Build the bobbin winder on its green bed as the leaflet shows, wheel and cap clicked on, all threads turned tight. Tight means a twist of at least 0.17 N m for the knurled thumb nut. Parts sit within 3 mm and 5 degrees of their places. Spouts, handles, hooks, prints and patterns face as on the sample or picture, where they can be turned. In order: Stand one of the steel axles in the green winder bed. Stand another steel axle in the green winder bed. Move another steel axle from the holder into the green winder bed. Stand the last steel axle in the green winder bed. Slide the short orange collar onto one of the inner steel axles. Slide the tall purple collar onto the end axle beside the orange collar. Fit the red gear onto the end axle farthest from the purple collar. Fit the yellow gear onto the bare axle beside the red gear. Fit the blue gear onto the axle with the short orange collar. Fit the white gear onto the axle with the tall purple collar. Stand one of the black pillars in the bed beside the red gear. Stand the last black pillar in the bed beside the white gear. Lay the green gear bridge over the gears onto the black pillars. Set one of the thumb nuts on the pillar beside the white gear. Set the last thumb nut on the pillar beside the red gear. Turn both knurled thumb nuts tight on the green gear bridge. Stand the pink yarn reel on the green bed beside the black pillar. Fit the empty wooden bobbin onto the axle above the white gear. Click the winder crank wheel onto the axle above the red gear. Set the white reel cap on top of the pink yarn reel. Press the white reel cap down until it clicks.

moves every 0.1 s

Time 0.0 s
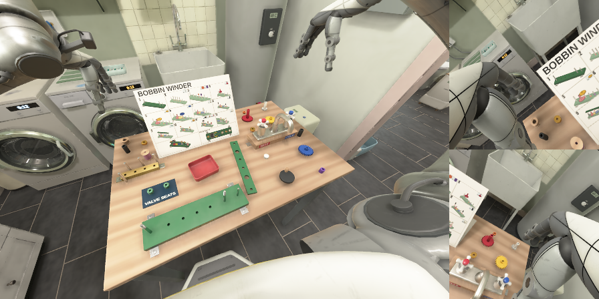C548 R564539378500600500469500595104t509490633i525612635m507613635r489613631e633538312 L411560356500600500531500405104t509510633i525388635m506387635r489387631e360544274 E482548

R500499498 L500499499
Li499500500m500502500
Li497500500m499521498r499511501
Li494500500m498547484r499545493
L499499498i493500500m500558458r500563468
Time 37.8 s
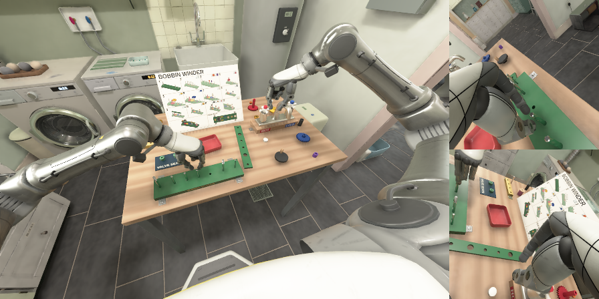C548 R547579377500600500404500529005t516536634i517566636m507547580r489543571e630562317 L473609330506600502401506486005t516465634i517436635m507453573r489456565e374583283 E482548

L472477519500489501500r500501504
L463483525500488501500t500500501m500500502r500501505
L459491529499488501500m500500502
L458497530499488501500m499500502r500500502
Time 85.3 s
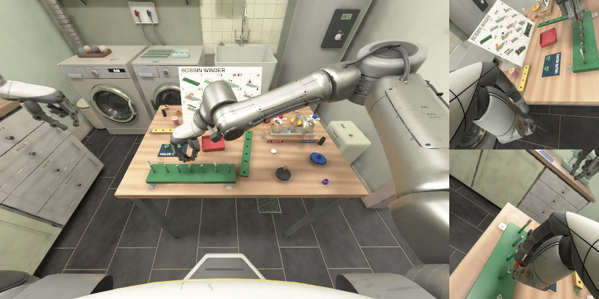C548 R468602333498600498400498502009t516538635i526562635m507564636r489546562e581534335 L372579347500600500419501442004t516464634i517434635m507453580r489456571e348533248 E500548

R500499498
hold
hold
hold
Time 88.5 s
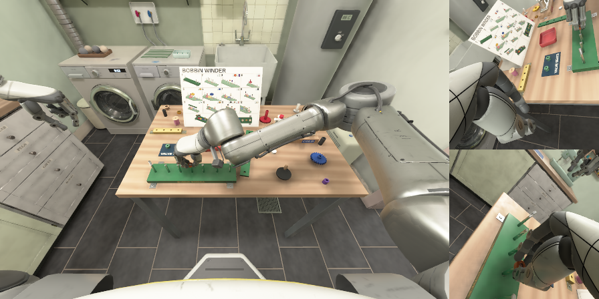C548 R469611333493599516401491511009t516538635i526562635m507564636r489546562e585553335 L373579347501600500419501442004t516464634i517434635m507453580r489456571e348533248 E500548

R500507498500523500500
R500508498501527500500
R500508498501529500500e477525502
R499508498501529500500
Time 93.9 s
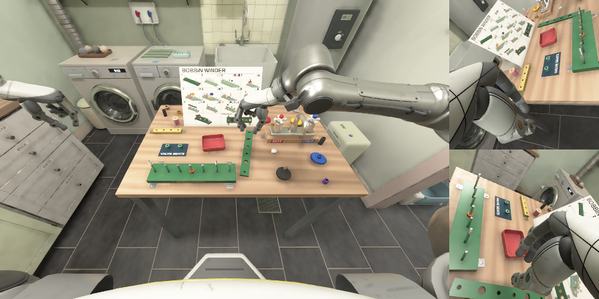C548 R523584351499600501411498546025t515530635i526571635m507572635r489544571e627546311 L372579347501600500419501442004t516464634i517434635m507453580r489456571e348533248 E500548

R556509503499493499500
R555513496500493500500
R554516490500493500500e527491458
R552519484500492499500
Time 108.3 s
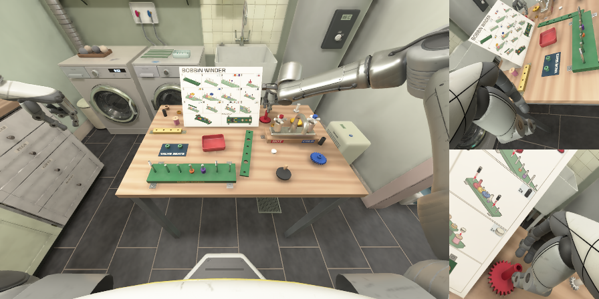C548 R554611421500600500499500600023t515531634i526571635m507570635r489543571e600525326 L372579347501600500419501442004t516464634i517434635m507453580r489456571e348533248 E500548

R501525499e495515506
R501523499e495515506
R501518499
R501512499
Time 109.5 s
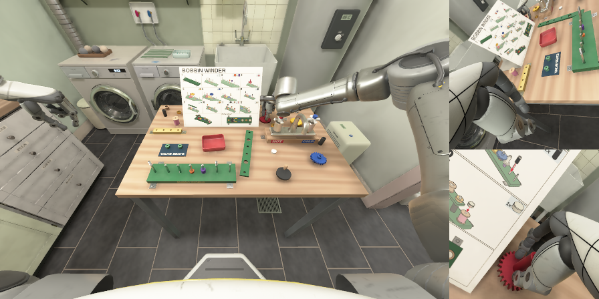C548 R554622421500600500499500600016t516534634i526566635m507566635r489543571e600533328 L372579347501600500419501442004t516464634i517434635m507453580r489456571e348533248 E500548

Rt500503501i500495500m500495500
Rt500503501i500495500m500495500
R501498499t501504500i500495500m500494500
R501491499500497500500t500500499i500494500m500500499
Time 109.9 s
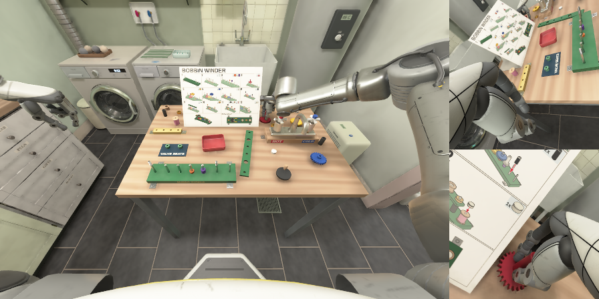C548 R554622421500600500499500600009t516536635i526561636m507562636r489543571e600532328 L372579347501600500419501442004t516464634i517434635m507453580r489456571e348533248 E500548

R501481499500492500500t500500499i500494500
R501466499500487500500t501507498i499498499m499496498
R501454498500482500500t502513497i498498498m499493498r500500498e499468492
R501446498500480500500t502515496i498497498m499493498r500500497
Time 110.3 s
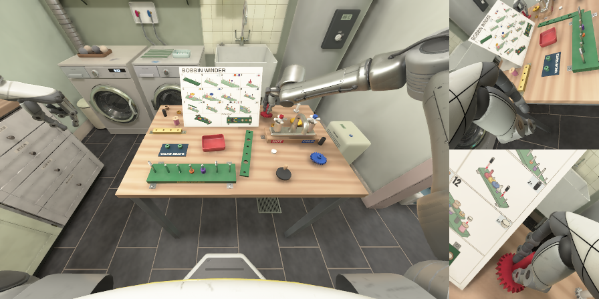C548 R554610421500600500481500598007t516537634i526559636m507561635r489543571e601524325 L372579347501600500419501442004t516464634i517434635m507453580r489456571e348533248 E500548

R500443499500479500500t502514496i499494497r500500497
R497447496500479500500t501513496m500493497r500500497
R493454492500480500500t501513496r500500497
R484468485500482500500t501513496i498494498r500500497
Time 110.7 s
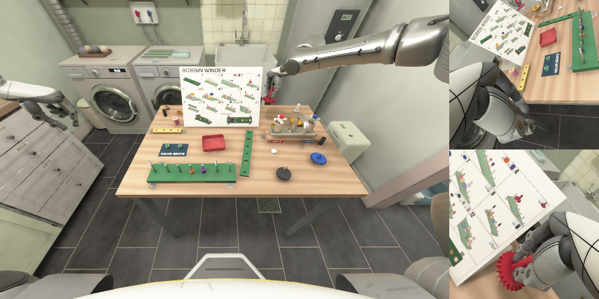C548 R553589420500600501454499589006t516538634i526559635m507560635r489544566e604515321 L372579347501600500419501442004t516464634i517434635m507453580r489456571e348533248 E500548

R474481477499482500500t501513496r500501497
R465495470499481500500t501513496r500501497e500500500
R460503466500479500500t501513496r500501497e498501502
R458507464500478500500t501513496e497505504
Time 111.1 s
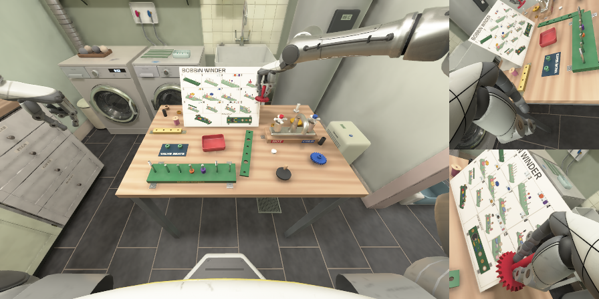C548 R539585409500600501431499573006t516538634i526560635m507560635r489545563e605514320 L372579347501600500419501442004t516464634i517434635m507453580r489456571e348533248 E500548

R457507463499478500500t501513496r500501498e495507506
R457508463499478500500t501513496e493509508
R457507464499477500500t501513497r500501499e491512510
R457508464499477500500t501513497r500501499e489513511
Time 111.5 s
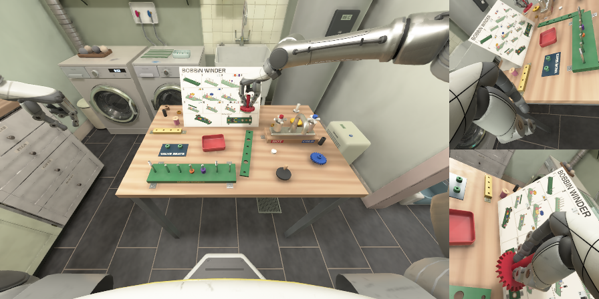C548 R521588395500600501412500547006t516538634i526560635m507560635r489546561e603516322 L372579347501600500419501442004t516464634i517434635m507453580r489456571e348533248 E500548

R457508463499478501500t501513496e487513512
R457508464499478501500t501513496e483512513
R457508463499478500500t500513496
R457507463500478500500t500512496
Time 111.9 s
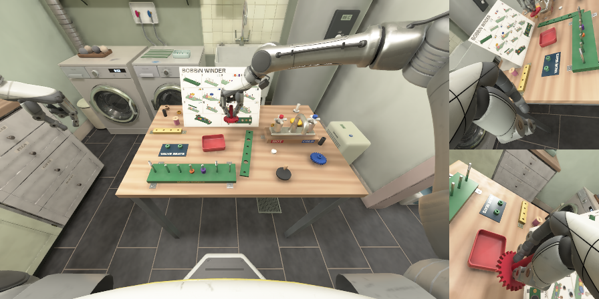C548 R503591380500600500401500517006t516538635i526560635m507560635r489546560e597520326 L372579347501600500419501442004t516464634i517434635m507453580r489456571e348533248 E500548

R457507464500478500500t500512496
R457507464500478501500t500512496e472515515
R458507464499478501500t500513496e468515515
R458507464499478500500t500513496e465515514
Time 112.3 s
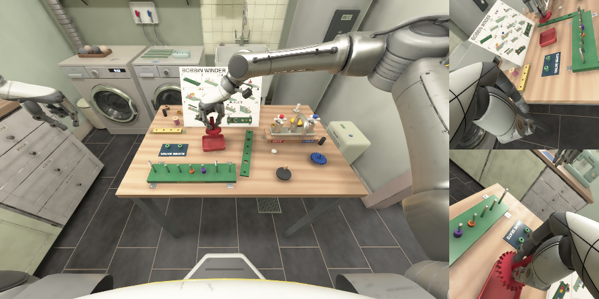C548 R485594365500600500401500485006t516538635i526560635m507560635r489546560e586525332 L372579347501600500419501442004t516464634i517434635m507453580r489456571e348533248 E500548

R457506464500478500500t500513496m499493497e461516514
R457506464500478500500t500512496e459516512
R458507464500478501500t500512496e456518511
R458507464500478501500t500512496e455517508
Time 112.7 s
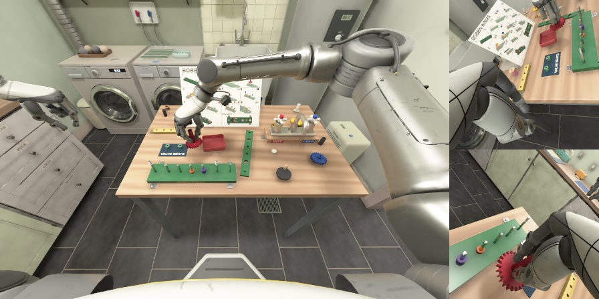C548 R467597350500600500411500455006t516538635i526560635m506560635r489546560e570531337 L373579347500600500419501442004t516464634i517434635m507453580r489456571e348533248 E500548

R459507465500480500500t500513496e453514505
R460507466500486500500t500513496e456510502
R463507468t500512496e462506500
R473508476t500512496m500493497e474504499
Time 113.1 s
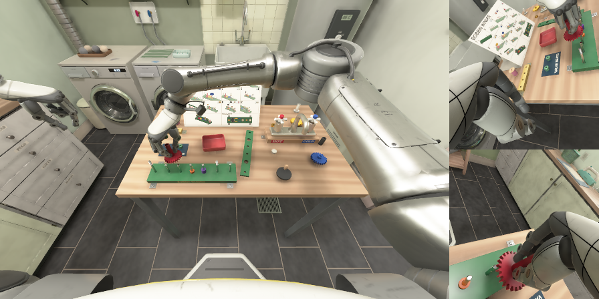C548 R451601336500600500422500437006t516538635i526560635m506560635r489546560e553534337 L373579347501600500419501442004t516464634i517434635m507453580r489456571e348533248 E500548

R484509485t499512496
R494506493t499512497
Rt499512497i499495498
Rt499513496
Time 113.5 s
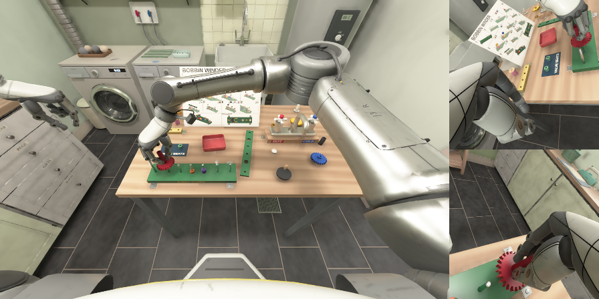C548 R446604332500600500422500438006t516537635i526559635m507560635r489546560e548535337 L373579347501600500419501442004t516464634i517434635m507453580r489456571e348533248 E500548

Rt499513496
R501499499500500501500t499513496
R501500499502500503500t499512496
R502501498504500506500t499512496
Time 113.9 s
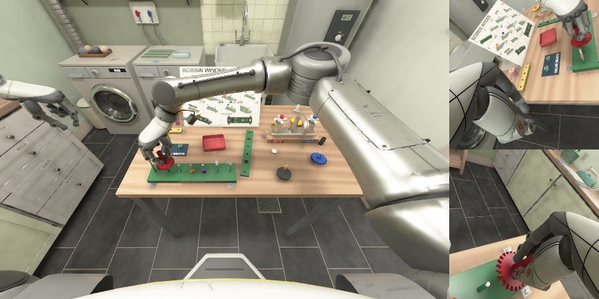C548 R446604333498600501422499438006t516537635i526559635m507560635r489546560e549535337 L373579347501600500419501442004t516464634i517434635m507453580r489456571e348533248 E500548

R503501498505500508500t499512496
R503500497505500508500t499513496
R502500498503500505500t499513496
Rt499512496
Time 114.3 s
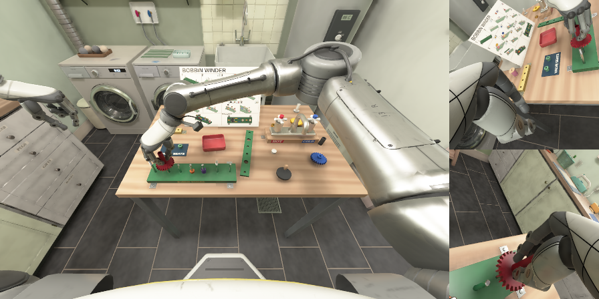C548 R446604332489599507422496437006t516537635i526559635m507560635r489546560e554535338 L373579347501600500419501442004t516464634i517434635m507453580r489456571e348533248 E500548

Rt499512496
Rt499512496
Rt498512496
R501499498500500501500t498513496
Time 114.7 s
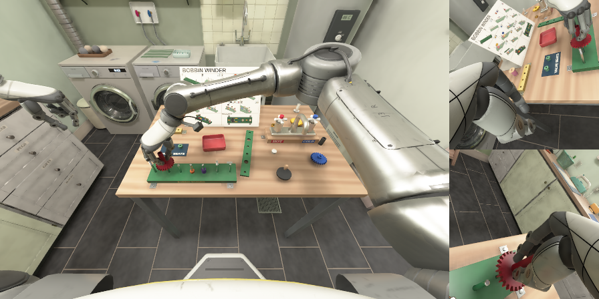C548 R446605332488599507422495437006t516537634i526559635m507560635r489546560e555536338 L373579347501600500419501442004t516464634i517434635m507453580r489456571e348533248 E500548

R501499499501500502500t498513496
R501500499501500502500t498512496
R502502499t498512496m500493496
R501503499t498512496
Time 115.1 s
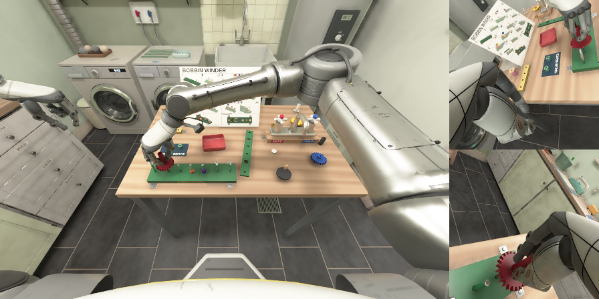C548 R446605332486599508422494437006t516537634i526559635m507560635r489546560e555536338 L373579347501600500419501442004t516464634i517434635m507453580r489456571e348533248 E500548

R501503499t498512496
Rt498512497m499493497
Rt498512496
Rt498513496
